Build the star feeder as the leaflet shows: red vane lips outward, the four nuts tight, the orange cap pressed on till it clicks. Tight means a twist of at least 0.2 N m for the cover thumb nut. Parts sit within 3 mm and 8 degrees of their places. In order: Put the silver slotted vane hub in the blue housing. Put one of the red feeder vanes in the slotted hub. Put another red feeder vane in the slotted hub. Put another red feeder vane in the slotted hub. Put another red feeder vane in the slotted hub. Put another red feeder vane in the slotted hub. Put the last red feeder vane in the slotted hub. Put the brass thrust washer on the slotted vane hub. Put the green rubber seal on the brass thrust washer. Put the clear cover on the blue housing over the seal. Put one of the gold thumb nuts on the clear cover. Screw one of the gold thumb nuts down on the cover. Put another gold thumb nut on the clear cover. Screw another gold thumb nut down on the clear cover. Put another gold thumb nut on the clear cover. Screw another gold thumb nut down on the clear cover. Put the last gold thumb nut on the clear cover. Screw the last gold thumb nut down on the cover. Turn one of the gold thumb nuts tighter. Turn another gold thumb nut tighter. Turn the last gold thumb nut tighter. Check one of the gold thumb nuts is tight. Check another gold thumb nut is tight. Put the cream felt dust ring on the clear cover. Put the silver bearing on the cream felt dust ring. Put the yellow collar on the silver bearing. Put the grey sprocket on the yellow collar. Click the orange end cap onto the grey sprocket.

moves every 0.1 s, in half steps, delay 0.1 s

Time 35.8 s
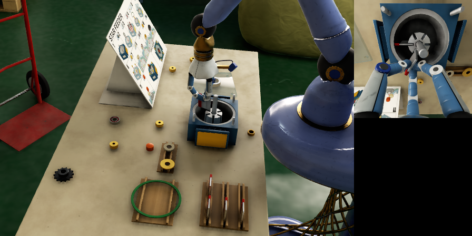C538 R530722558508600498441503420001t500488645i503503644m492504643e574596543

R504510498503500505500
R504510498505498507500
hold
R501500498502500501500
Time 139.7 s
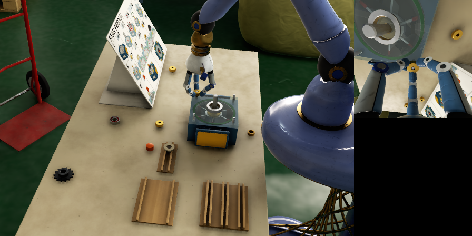C538 R525724569500600500414500551020t500484645i515508645m481510645e569599540

R500502497498624499500t501516492m521487487
R498502499500624500500
R498502499501622498500e476514458
R500502497501624498500
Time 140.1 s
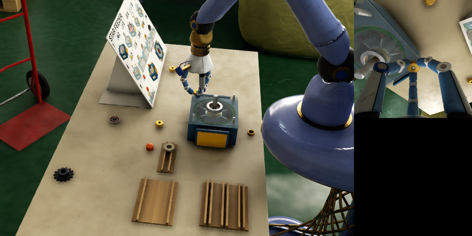C538 R525724569500600500486500599020t500484645i515508645m482511645e565600534

R500504497501624498500t501515492i479489487
R501504498498624499500t501515492m520485487
R501504498498624499500t501515492
R501502498501624498500t501515492m519485488
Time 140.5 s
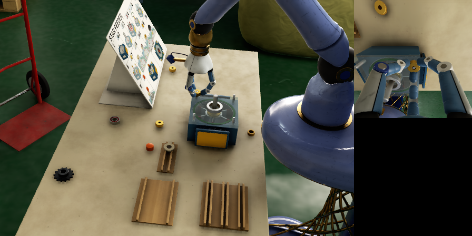C538 R524724570500600499568500573020t500484645i516508645m483511644e561603526

R503504497501624498500t501515492
R503504497500624497500t501515492
R503504497500624497500t502516492i477490487
R503504497500624497500t502516492m518486489e471538451
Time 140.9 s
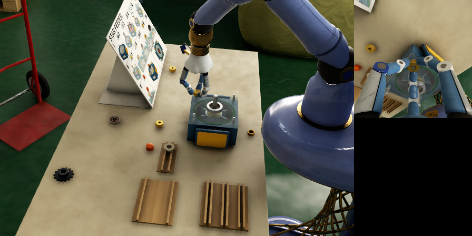C538 R525724571501600500600499493020t500484646i517507645m483511644e557607518

R502504494501616498500t502516492i476491487
R501504496500574500500t502517491
R501504496498530499500t502517491m517486489
R500504494498506499500t502517491
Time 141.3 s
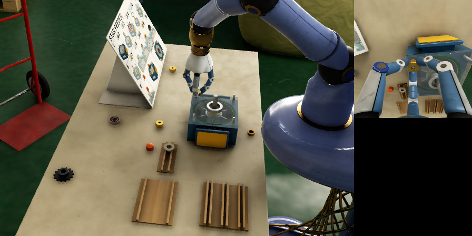C538 R525724571500600500574500433020t500483646i516507645m483510644e552613510

R500504494t502517491i477492487
R500500500500500500500t502517491
Rt502517491
R498500499t502517491i478491487
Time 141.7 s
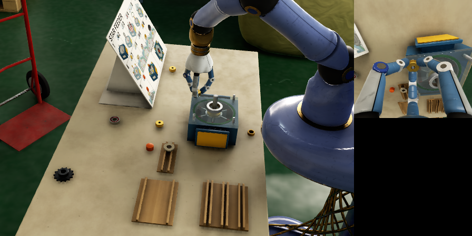C538 R525724571501600500573500432020t500483646i515508645m482509645e552613510

Rt502517491
R500500500500500500500t502517491
Rt502517491i478490487
Rt502517491
Rt502517491
Rt502516492i479490488m518488489
R500502497500498500500t501508497i489495495m509494496
R500504494500494500500t500499500i500500501m501500500
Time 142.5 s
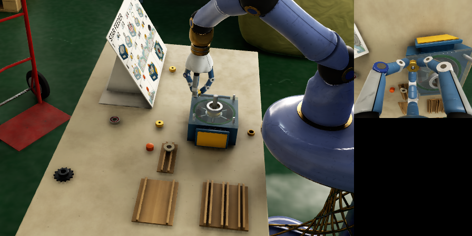C538 R525724571501600500573500432020t500483646i515508645m482509645e552613510

R498504493497466500500i501500500m499500500
R501504493499422502500t500499500i501501500m499501500
R501502496500390500500t500499499i501501499m498502500
R503500497500378500500t500498499i501501499m497502500
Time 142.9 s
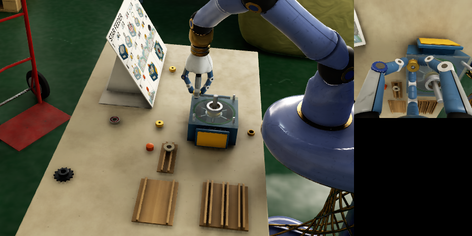C538 R525725570501600500589499454025t500480647i518509646m481509645e553611512

R498500499499376502500t500493499i506503500m494504501
R500498500499376502500t500492500i507504500
R500498500500378500500i507504500m498502501
R500498500500378500500t500498501i503502501m499501501
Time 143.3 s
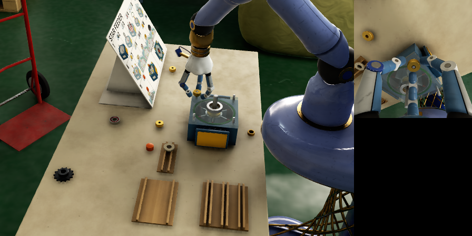C538 R525725570501600500592499540037t500473646i523513646m476513646e558606520

R499498502499376502500i500500501
R500498503499376502500
R500498500500376500500
R500500500500378500500
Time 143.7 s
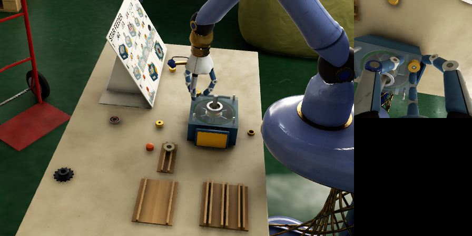C538 R525725570501600501515499599041t500471647i525514647m475514647e563601530

R500500500500378500500
R502500501498378499500
R500498500498378499500
R499498502498378499500
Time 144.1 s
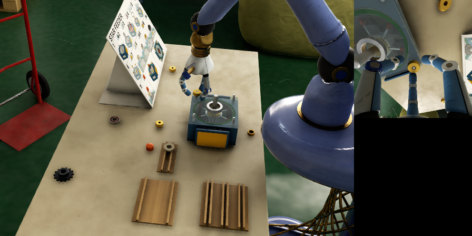C538 R525725570501600501432500573041t500471647i525514647m475514647e567600537

R500500500500378500500
R500500500499378502500
R500498500498376499500
R500498500498378499500e512500526
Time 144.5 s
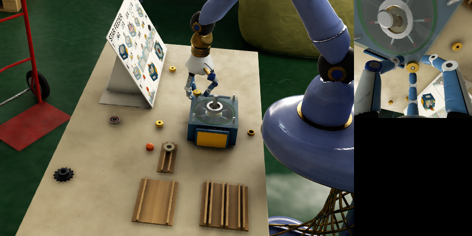C538 R525725570500600501400500504041t500471647i525514647m475514647e570599542

R500500500500378500500
R500500500500378500500
R502500501500378500500
R500500500498378499500
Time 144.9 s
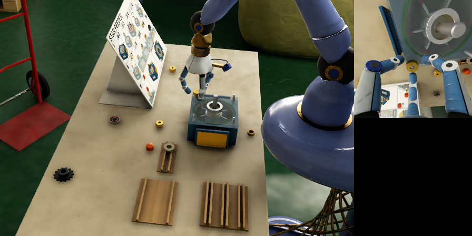C538 R525725570500600501435501424041t500471647i525514647m475514647e572599548

R500500500498378499500
R500498500500378500500t500501500i499500500
R500500500500378500500m501500500
R500500500500378500500t500507498i492496497m508496497
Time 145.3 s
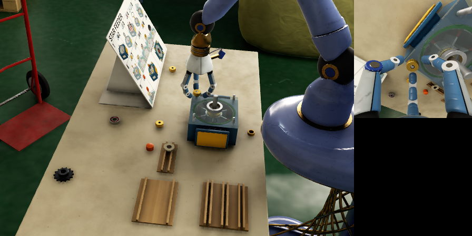C538 R525725569500600500530500404041t500472647i524514647m475514647e577600557

R500500500500410500500t500503500i498499500m502499500
Rt500507500i494496500m505497500
R500500500500522500500t500506501i495497501m505497501
R500500500500578500500t500507498i491495497m509495497
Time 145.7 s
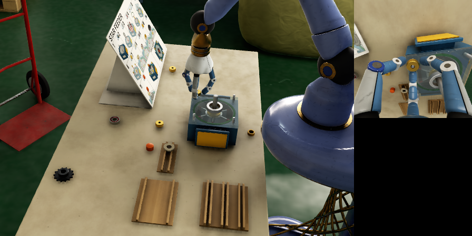C538 R525725569500600501573500431031t500476646i520512646m479512646e578601560

R500500500500610500500t500513494i484491491m517491491
R501500498500620500500t500518490i478488486m521488487
R500500500500622500500m519488488
R501498498502624501500i480490488m518488489
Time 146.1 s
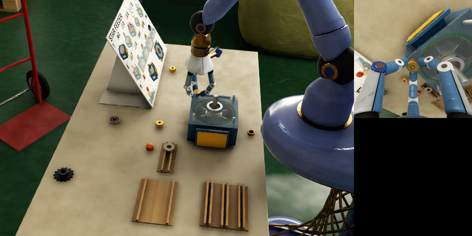C538 R525725570501600500513500401021t500481646i516508645m485510645e576600555

R501498498502624501500t500516492
R501498498500624500500e483496462
R501498498500622500500
R501498498500622500500
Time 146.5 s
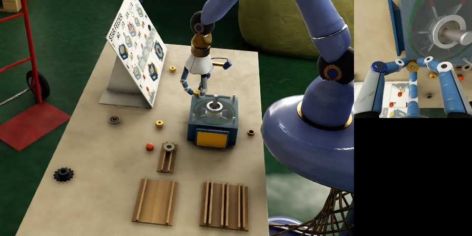C538 R525725570500600500422501437020t500481645i515509645m485509645e571599546

R501498498500624500500
R501498498500622500500
R501498498500622500500m518487488
R503500497500624500500
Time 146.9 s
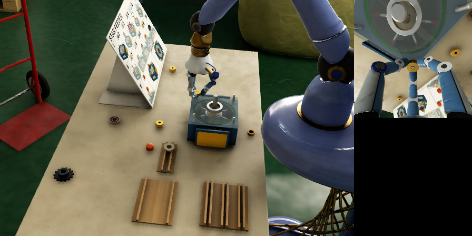C538 R525725570500600500401500510020t500481645i515509645m485509645e569599542

R503500497500624500500
R501500496500622500500
R501500496500622500500
R503500497500624500500
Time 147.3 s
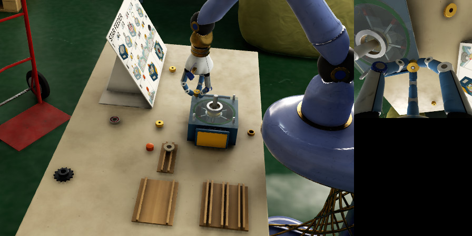C538 R525725570500600500446500584020t500482645i515509645m484509645e566600535

R503500497500624500500e479512458
R503500497500622500500
R501500496500622500500
R501500496498622499500
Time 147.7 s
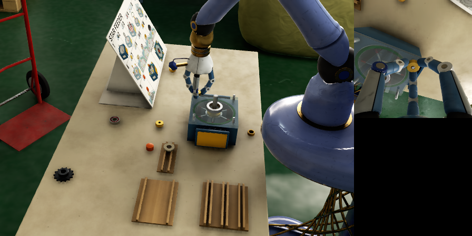C538 R525725570500600500543500590020t500482645i516509645m485510645e560603525

R500500497500622497500
R501500496500622497500
R501500496501624498500
R503500497500624500500
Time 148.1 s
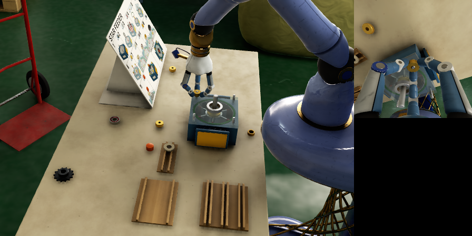C538 R525725570501600500594499534020t500482645i516509645m485510645e557606520

R503500497500624500500
R503502497501624498500
R500502497500592497500
R500500497498544499500m516487489
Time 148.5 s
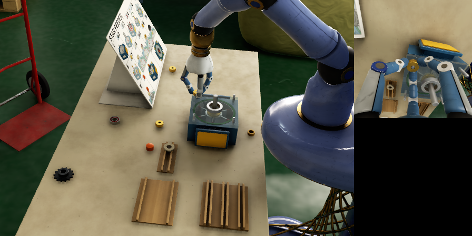C538 R525725570500600501585500448020t500481646i516508645m485509644e553612512

R501500498
R501500498500500500500
hold
Rt500515492i481491489m516488490
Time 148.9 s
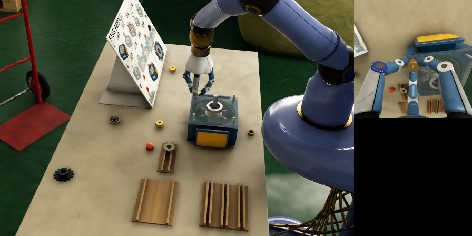C538 R525725570500600500573500432020t500481645i516508645m485509644e552613511

Rt500508497i490495496m508494496
R501500498500496500500t500500501i500500501m501500500
R501500498500466500500t500499500i501500500m499500500
R500500500500422500500t500499499i501501499m499501499e508486518
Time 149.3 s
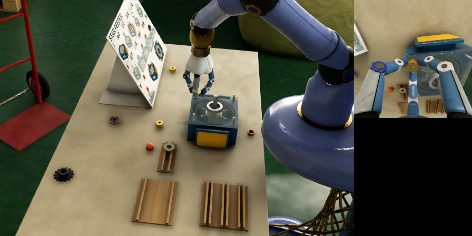C538 R525725570500600501576500435023t500479647i517509646m484509645e553613510

R500500500498390499500t500499499i501501499m498501499
R500500500500380500500t500498500i502501500m497502500
R500500500499378502500t500494500i506503500m494503501
R500498500499378502500i507504501m494503502
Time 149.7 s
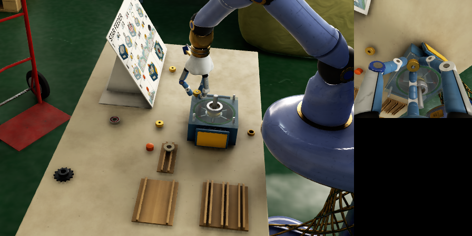C538 R525725570501600500600499507028t500477646i519511645m482510644e555609516

R499498502500378500500t500496500
R500498500500378500500i502502501m497502501
R500498500500378500500t500499501
R502498501499376502500
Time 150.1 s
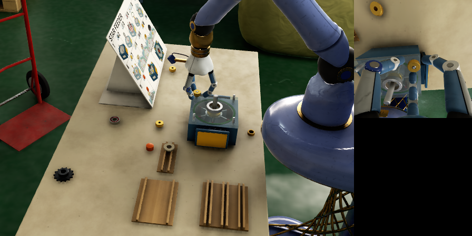C538 R525725570501600501556499583040t500472646i525515646m476513646e559604524

R502500501499378502500
R500500500500378500500
R500498500500376500500
R500498500498378499500
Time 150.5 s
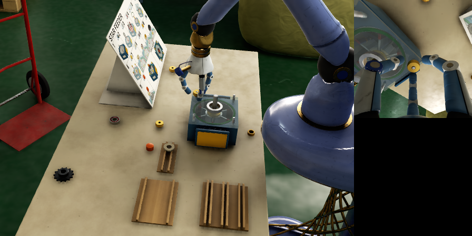C538 R525725570500600501470499596041t500471647i525515646m476514646e564601532

R499498502498378499500
R499500502500378500500
R500500500500376500500
R501500498498376499500
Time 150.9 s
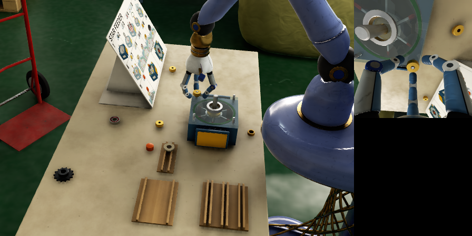C538 R525725570500600501407500537041t500471647i525515646m476514646e567600539

R500498500498378499500
R500498500500378500500
R502500501500378500500
R500500500498378499500e513502527
